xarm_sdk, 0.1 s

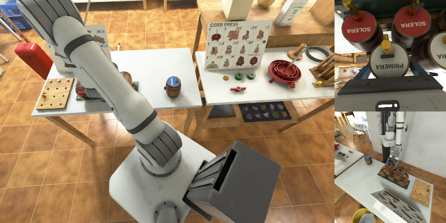R 591 -202 169, 54 -66 -53, 78 63 1, 98. Base. Head -55 61. Camera -38 96 833, 28 -40 -87, -82 -57 0
arm.set_servo_cartesian([591.1, -202.5, 169.5, 178.9, 58.3, 128.2])
arm.set_gripper_position(754)
base.move(0.0, 0.0, 0.0)
head.move(-55.0, 61.0)

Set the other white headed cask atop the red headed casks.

arm.set_servo_cartesian([591.4, -202.7, 161.2, 178.9, 58.5, 128.3])
arm.set_gripper_position(677)
